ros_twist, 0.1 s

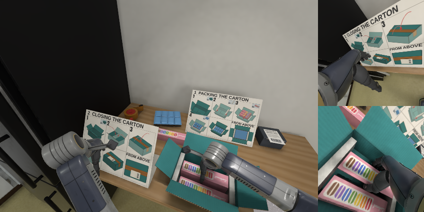R 433 -292 63, -19 13 -97, 80 -55 -23, 53, tips 15 11 125, 21 79 126, 4 79 126, -13 78 121, -27 88 110. L 491 146 210, 0 0 -100, -100 0 0, 96, tips 15 12 123, 21 -106 124, 4 -106 125, -13 -107 122, -28 -104 102. Base. Head -11 33. Camera 121 -19 685, 82 -16 -55, -20 -98 0

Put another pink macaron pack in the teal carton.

right_twist: {linear: {x: 0.000, y: -0.004, z: -0.060}, angular: {x: 0.00, y: 0.00, z: 0.00}}
right_gripper: {position: 0.039}
right_thumb: {thumb_x: 0.002, thumb_y: -0.020, thumb_z: 0.005}
right_index: {index_x: 0.001, index_y: 0.014, index_z: 0.005}
right_middle: {middle_x: 0.000, middle_y: 0.000, middle_z: 0.000}
right_ring: {ring_x: 0.000, ring_y: 0.000, ring_z: 0.000}
right_little: {little_x: 0.000, little_y: 0.000, little_z: 0.000}
left_twist: {linear: {x: 0.000, y: 0.000, z: 0.000}, angular: {x: 0.00, y: 0.00, z: 0.00}}
left_gripper: {position: 0.096}
left_thumb: {thumb_x: 0.000, thumb_y: 0.000, thumb_z: 0.000}
left_index: {index_x: 0.000, index_y: 0.000, index_z: 0.000}
left_middle: {middle_x: 0.000, middle_y: 0.000, middle_z: 0.000}
left_ring: {ring_x: 0.000, ring_y: 0.000, ring_z: 0.000}
left_little: {little_x: 0.000, little_y: 0.000, little_z: 0.000}
cmd_vel: {linear: {x: 0.000, y: 0.000}, angular: {z: 0.00}}
head: {pan: 0.00, tilt: 0.00}
